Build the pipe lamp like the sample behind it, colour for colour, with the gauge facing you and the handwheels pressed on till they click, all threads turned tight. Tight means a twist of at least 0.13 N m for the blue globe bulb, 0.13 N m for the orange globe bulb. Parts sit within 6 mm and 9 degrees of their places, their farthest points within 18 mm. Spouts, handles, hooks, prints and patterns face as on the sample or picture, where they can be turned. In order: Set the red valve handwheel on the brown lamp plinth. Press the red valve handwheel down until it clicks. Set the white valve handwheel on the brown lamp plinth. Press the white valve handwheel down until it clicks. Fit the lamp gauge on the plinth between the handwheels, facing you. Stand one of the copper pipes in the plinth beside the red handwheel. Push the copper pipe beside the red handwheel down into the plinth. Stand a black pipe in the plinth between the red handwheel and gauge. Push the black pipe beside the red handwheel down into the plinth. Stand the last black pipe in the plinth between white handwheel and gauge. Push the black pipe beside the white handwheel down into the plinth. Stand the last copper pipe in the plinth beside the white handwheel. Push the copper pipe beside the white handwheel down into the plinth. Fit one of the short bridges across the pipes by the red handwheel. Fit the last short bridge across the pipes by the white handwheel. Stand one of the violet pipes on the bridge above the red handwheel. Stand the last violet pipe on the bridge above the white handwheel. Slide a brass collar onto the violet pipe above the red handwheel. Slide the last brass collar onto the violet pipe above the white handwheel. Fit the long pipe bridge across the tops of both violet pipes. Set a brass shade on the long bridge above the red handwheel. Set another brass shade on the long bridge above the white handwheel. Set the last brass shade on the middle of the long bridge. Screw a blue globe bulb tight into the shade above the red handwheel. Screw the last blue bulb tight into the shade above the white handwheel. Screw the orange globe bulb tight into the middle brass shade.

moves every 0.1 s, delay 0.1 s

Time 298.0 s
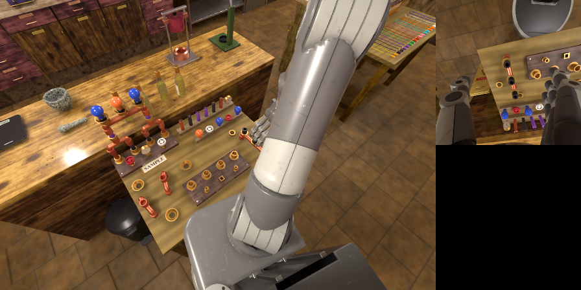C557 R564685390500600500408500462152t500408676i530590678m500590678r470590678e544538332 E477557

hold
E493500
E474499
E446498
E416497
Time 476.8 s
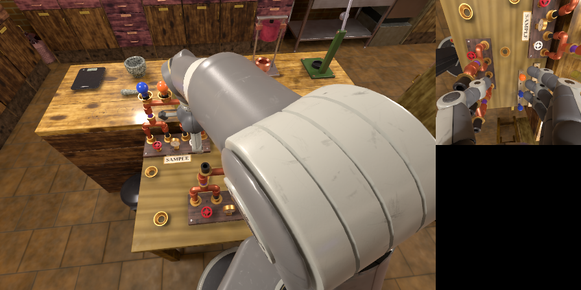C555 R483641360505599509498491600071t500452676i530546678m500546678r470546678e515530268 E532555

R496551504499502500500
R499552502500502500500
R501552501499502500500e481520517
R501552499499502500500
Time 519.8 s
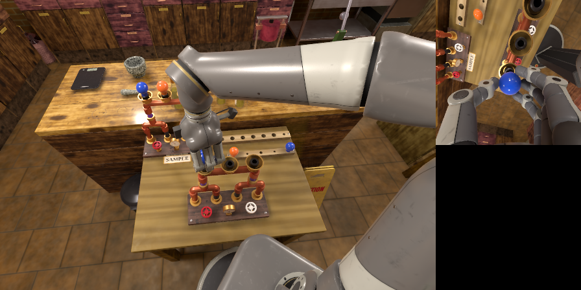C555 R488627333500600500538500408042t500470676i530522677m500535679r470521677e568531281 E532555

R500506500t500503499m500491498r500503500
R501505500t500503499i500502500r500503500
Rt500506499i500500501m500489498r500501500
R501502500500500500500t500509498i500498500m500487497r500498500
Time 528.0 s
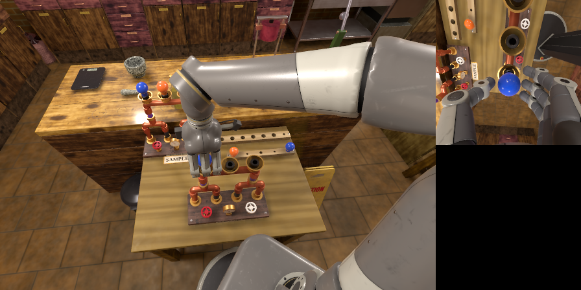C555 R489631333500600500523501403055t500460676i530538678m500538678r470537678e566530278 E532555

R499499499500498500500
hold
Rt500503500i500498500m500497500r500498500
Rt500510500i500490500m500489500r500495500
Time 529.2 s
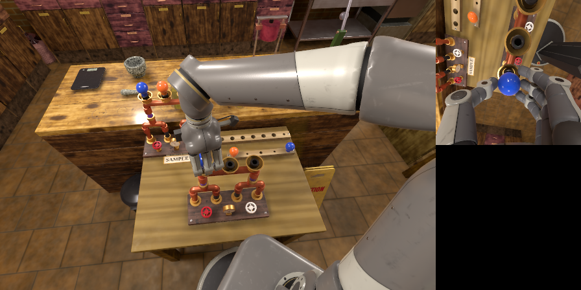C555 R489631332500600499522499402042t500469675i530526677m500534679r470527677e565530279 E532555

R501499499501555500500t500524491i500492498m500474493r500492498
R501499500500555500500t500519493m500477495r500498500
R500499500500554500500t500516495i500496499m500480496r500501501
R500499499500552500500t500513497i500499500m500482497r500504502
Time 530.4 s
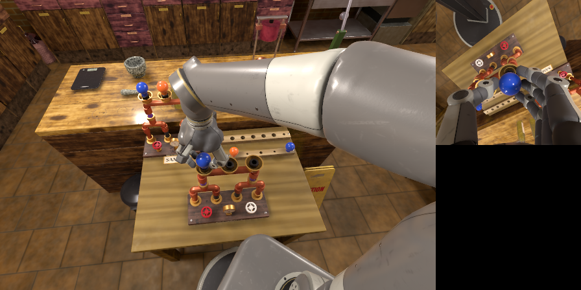C555 R489631332500600500419500559042t500470676i530524677m500535679r470526677e548523262 E532555

R500500499500548500500t500511497i500497499m500486497r500497499
R500500499500548500500t500512496m500485497r500497499
R499500500500548500500i500498500
R500500500500549500500r500498500
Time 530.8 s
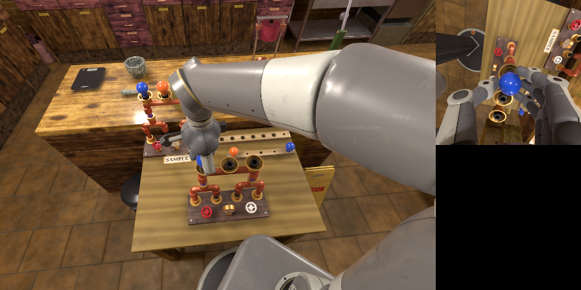C555 R489631332500600500481500598041t500470675i530522676m500535679r470524677e546522261 E532555

R500500500500548500500t500511497r500499500
R500500500500548500500t500510497
R500500501500549500500t500509498i500501500m500487497r500501500
R500500501500548500500t500508498
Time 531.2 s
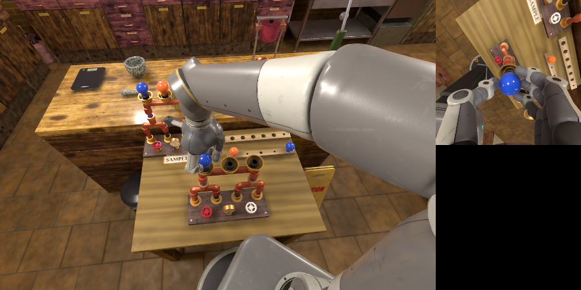C555 R489631332500600500561500580041t500470675i530521676m500535679r470522676e544522261 E532555

R500500501500548500500
R501500501500548500500t500508498i500501500r500501500
R501500501500549500500m500487497
R501500501500549500500m500486497
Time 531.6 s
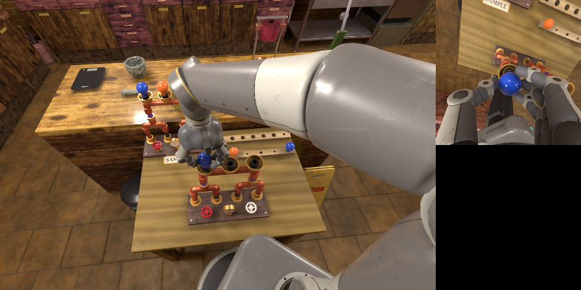C555 R489631332500600500599500517042t500470676i530522677m500535679r470523676e544522261 E532555

R501500501500548500500t500510497
R501500501500548500500i500499500r500499500
R501500501500548500500
R502500500500548499500
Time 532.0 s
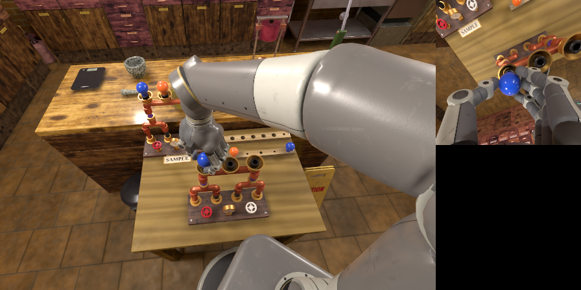C555 R489631333499600500588500453042t500470676i530522677m500535679r470524676e543522260 E532555

R502500500500535499500
R501500500500515500500
hold
R501500500500500500500
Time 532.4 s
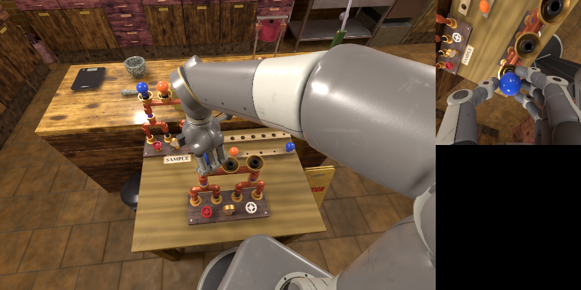C555 R489631333500600500554500416041t500470676i530522677m500535679r470523676e543522260 E532555

Rt500509498i500501500r500501500
Rt500508498m500487497
Rt500504499m500494499
R501500499t500500499i500499500m500501500r500499500
R502500498t500498500i500501500m500502500r500501500
R502500498t500497500i500503500m500503500r500503500
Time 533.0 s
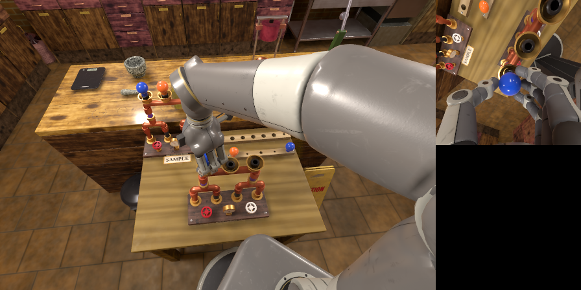C555 R489631333500600500554500416044t500468676i530522677m500536679r470523676e543522260 E532555

R501500499500487500500t500497500i500505500m500504500r500505500
R501500499500467500500t500493500i500512501m500506500r500511501
R500500500500455500500t500493500i500512501m500502499r500510501
R500500500500452500500t500495500m500498499r500508501
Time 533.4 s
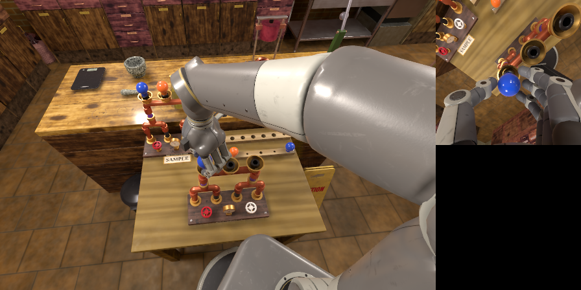C555 R489631332500600500584500446055t500462676i530532677m500541679r470533677e543522259 E532555

R500500500500452500500t500498500
R500500500500452500500i500502501r500503501e504501503
R500499501500452500500
R501499501500452500500i500501500
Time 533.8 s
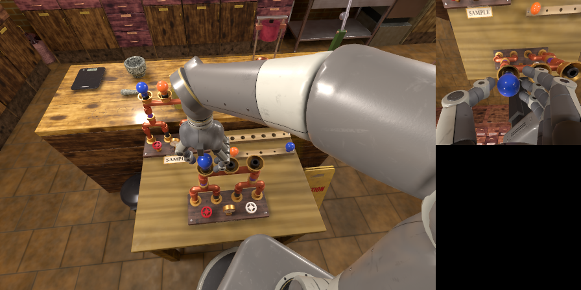C555 R489631333500600500600500508054t500461676i530537678m500538678r470537678e544522260 E532555

R500500500500452500500
R500500500500452500500
R500500500500452500500
R500500500500452500500
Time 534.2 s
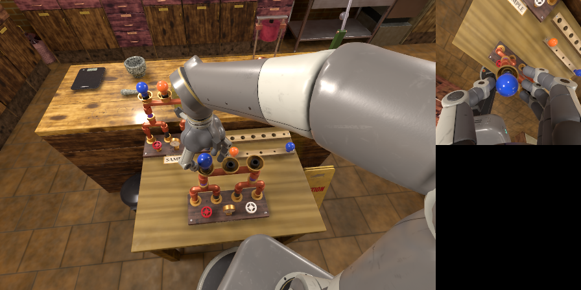C555 R489631333500600500567500574054t500461676i530537678m500538678r470537678e545522261 E532555

R500500500500452500500
R500500500500452500500
R500500500500452500500
R499500499500452500500e506501505
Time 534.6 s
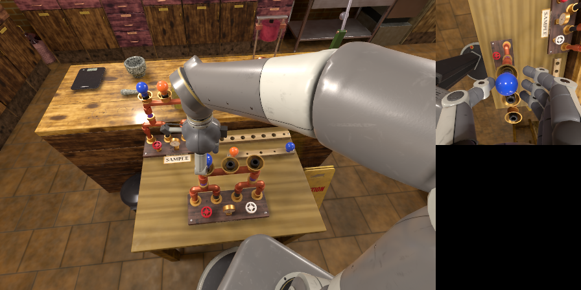C555 R489631333500600500499500600054t500461676i530537678m500538678r470537678e545523261 E532555

R500500500500452500500
R501500500500452500500
R500500499500452500500
R499500499500452500500
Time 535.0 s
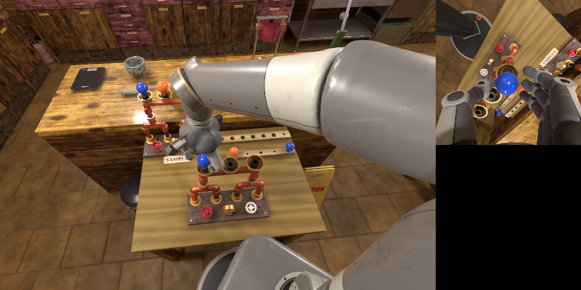C555 R489631333500600500431499572054t500461676i530537678m500538678r470537678e548523263 E532555

R500500500500451500500
R501500500500450500500
R500500499500450499500
R500499499500450499500
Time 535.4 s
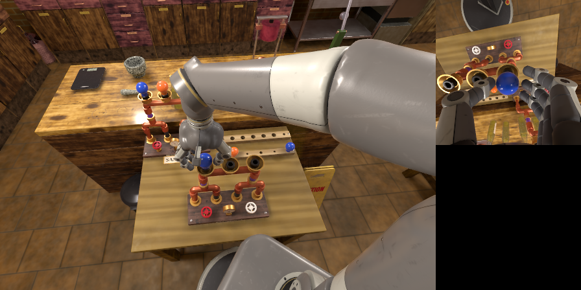C555 R489631333499600500400499504054t500461676i530537678m500538678r470537678e550523264 E532555

R500500500500449500500e513504511
R501500500500448500500
R501500500500448500500
R500500499500448500500
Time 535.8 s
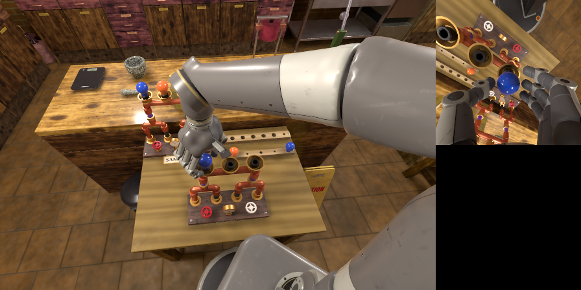C555 R489631332500600500428500431054t500461676i530537678m500538678r470537678e555525269 E532555

R500500500500447500500
R501500501500447500500
R501500500500447500500
R500500500500448500500
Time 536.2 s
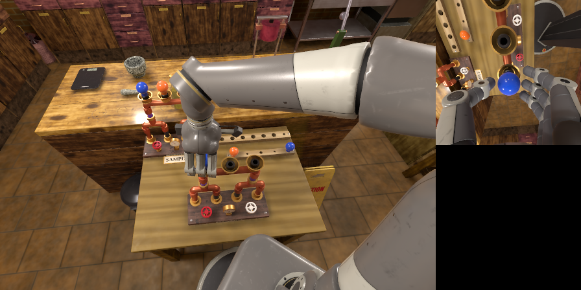C555 R489631332499600500502500400054t500461676i530537678m500538678r470537678e563528276 E532555

R500500500500462499500
R500500500500483500500
hold
hold
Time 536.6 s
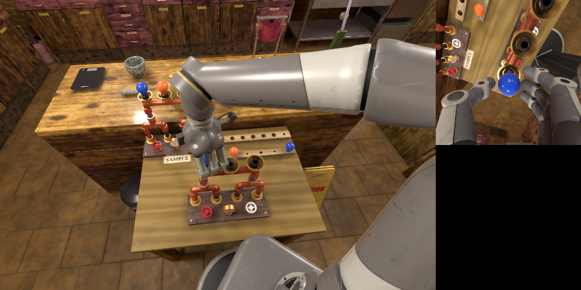C555 R489631332499600500546500411054t500461676i530537678m500538678r470537678e569532282 E532555

R501500500r500499500
R501500500500501499500t500509500i500491500m500491500r500490500
R500500499t500512500i500488500m500488500r500488500
Rt500512500i500488500m500488500r500487500
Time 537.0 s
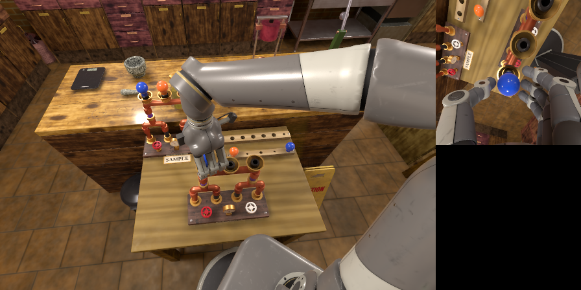C555 R489631332500600500545500411044t500466676i530531678m500533678r470530678e569532282 E532555

R499500499t500501500m500499500r500498500
R499500501t500505498i500501499m500495498r500499499
R499501502500504500500t500512496i500499499m500491497r500498498
R499501502500523500500t500517494i500497498m500488496r500494497
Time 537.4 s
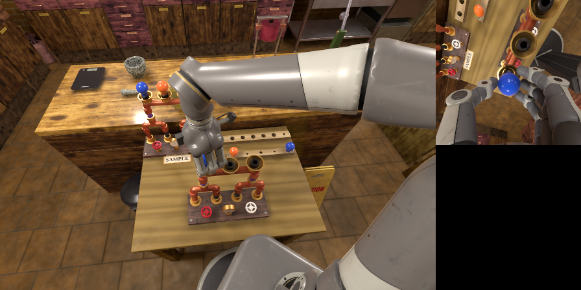C555 R489631333500600500543500410043t500468676i530526677m500534678r470525677e568532282 E532555

R501500501500543500500m500487497r500495498
R502500500501552500500t500515496i500496499m500484497r500495499
R502500501501554500500m500482497
R501499500500553500500i500498500m500481496r500497500
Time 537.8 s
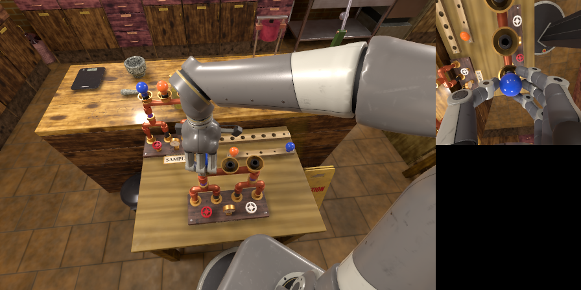C555 R489631333500600500480500402042t500471675i530522676m500536678r470520676e563528277 E532555

R501500500500553500500t500514496i500498500m500480496
R501500500501553500500
R501500499501553500500
R501500499501553500500
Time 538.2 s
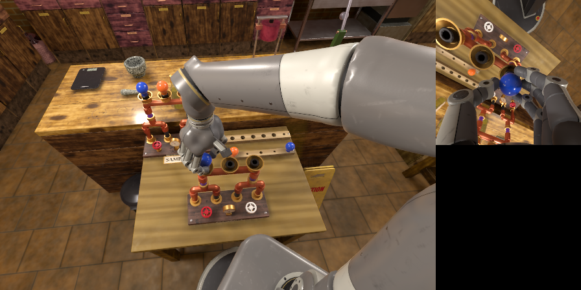C555 R490631333500600500415500448041t500471675i530520676m500536679r470519676e555525269 E532555

R501500499500551500500
R500500499500549500500
R500500499500549499500
R500500499500549499500
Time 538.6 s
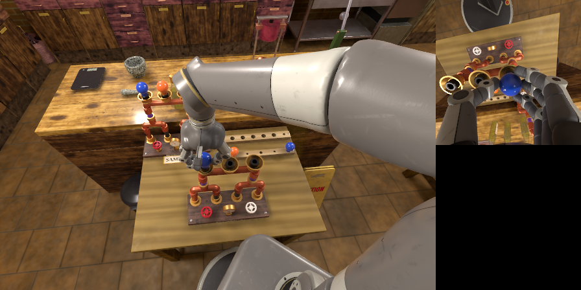C555 R490631333500600500403500524041t500471675i530519676m500536679r470519676e550523264 E532555

R499500499500548500500
R499500499500548500500t500515495i500499500m500480496r500497499
R499500499500549499500
R499500500500549499500
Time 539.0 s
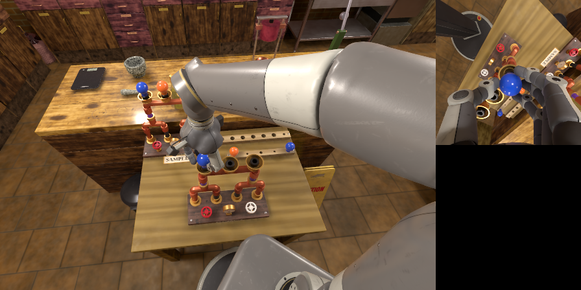C555 R489632332500600500446500584041t500471675i530519676m500536679r470519676e547523262 E532555

R499500501500548500500
R499500501500548500500
R499500501500549500500
R499500501500549500500
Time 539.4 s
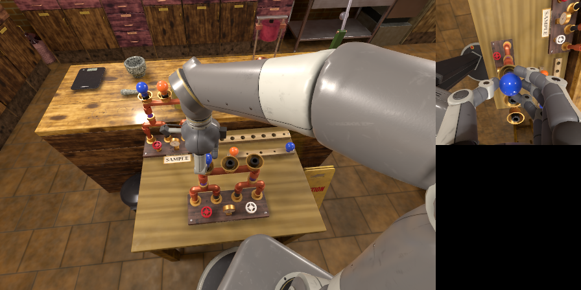C555 R489632333500600500528500596041t500471675i530519676m500536679r470518676e545523262 E532555

R499500501500549500500
R499500501500548500500
R499500502500548500500
R500500502500549500500
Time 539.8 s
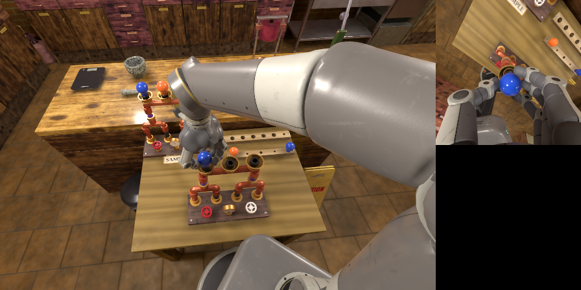C555 R488632334500600500586500551041t500471675i530519676m500536679r470518676e544523263 E532555

R500500502501549500500
R500500502501548500500
R500500502500548501500
R501500503500549501500
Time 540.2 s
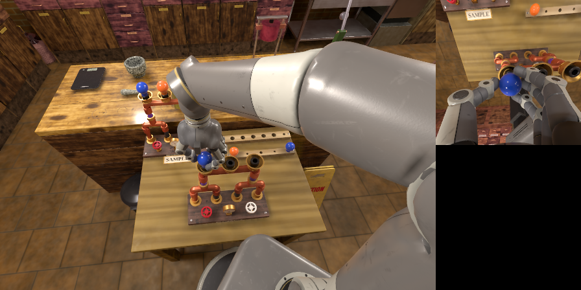C555 R488632334500600500598500478041t500471675i530519676m500536679r470518676e543523263 E532555

R501500503501549500500
R501500502501548500500
R501500502500546501500
R501500502500530501500
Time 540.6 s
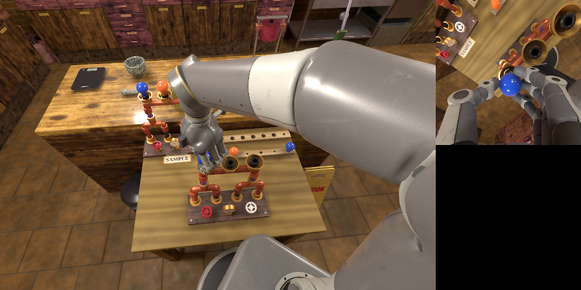C555 R488632335501600500564499423041t500471675i530519676m500536679r470518676e542523263 E532555

hold
R500500500501501500500
hold
Rm500479495
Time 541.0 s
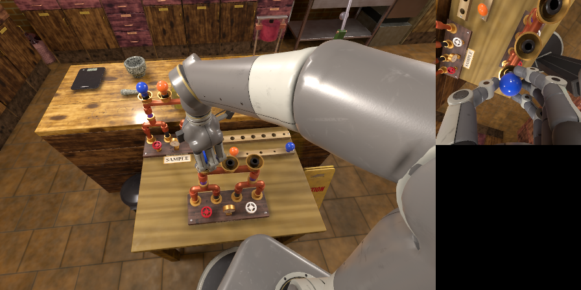C555 R489632336501600500549499413041t500471675i530519676m500536679r470518676e542523263 E532555

Rt500512497m500483497r500499500
R500500499t500505499m500493499
Rt500499500i500501500m500501500r500501500
R501500499t500498500i500502500m500502500r500502500
R501500498t500497500i500504500m500503500r500504500
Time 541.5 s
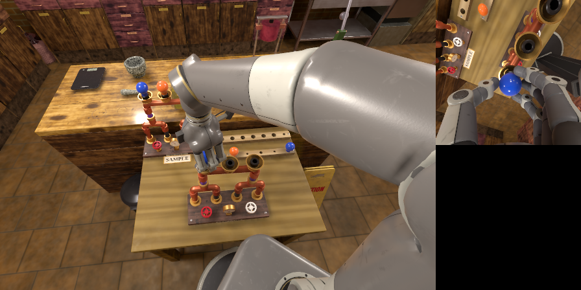C555 R489632335500600500549500413045t500469676i530519676m500537679r470519676e542523262 E532555

Rt500496500i500505500m500504500r500505500
R501500499t500491499i500514501m500506499r500517501
R501500499t500493500i500514502m500503499r500515502
R501500499i500511502m500498499
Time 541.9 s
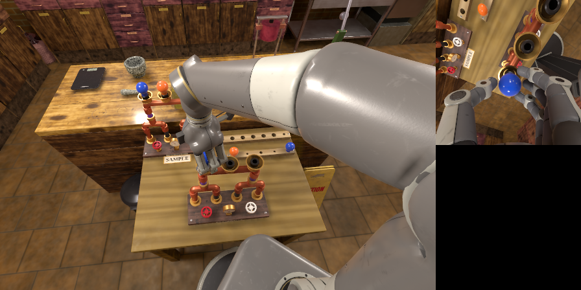C555 R489632335500600500549500413057t500462676i530531677m500542678r470532677e542523261 E532555

Ri500506501m500496500r500505501
R500500500500498500500m500496500
R500500500500481500500
R501500500500462500500
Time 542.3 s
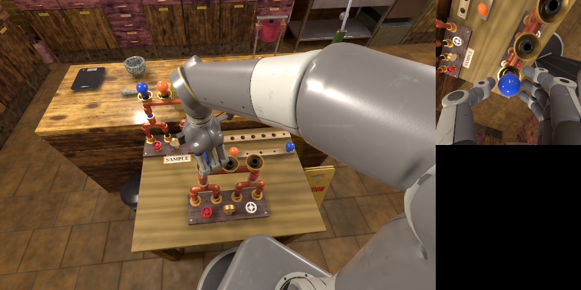C555 R489632335500600500554500416054t500461676i530537678m500538678r470537678e542523261 E532555

R501500500500453500500
R500499500500451500500r500501500e505500504
R500500500500451500500
R501500501500452500500
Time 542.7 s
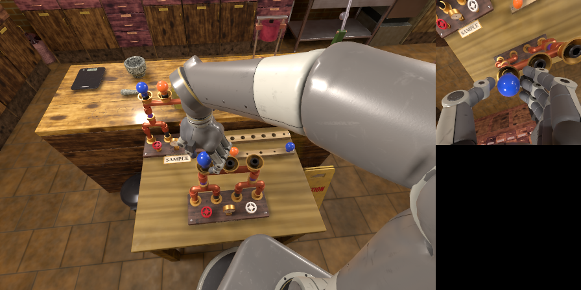C555 R489632335500600500596500473054t500460676i530537678m500538678r470537678e543523262 E532555

R500500500499452500500
R500500500499451500500
R500500500500462500500
R500499500500483500500
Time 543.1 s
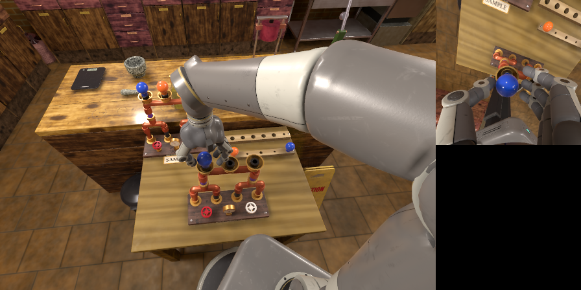C555 R489632335500600500587500549054t500460676i530537678m500538678r470537678e545523263 E532555

hold
hold
hold
R500500499t500508500i500492500m500492500r500492500
R500500498t500512500i500488500m500488500r500489500
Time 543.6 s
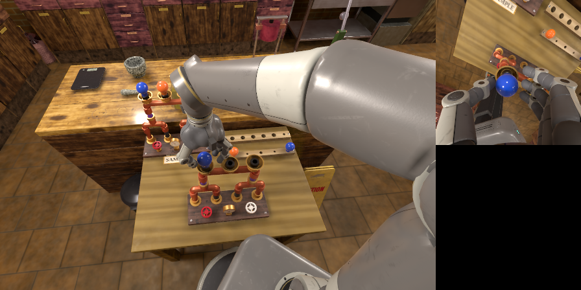C555 R489632335500600500586500551054t500460676i530537678m500538678r470537678e545523264 E532555

R501500498t500512500i500489500m500488500r500489500
R501500498t500498500i500489500m500500499r500489500
Rt500506498i500500499m500496499r500500499
R501501498t500513496i500499499m500492498r500500499
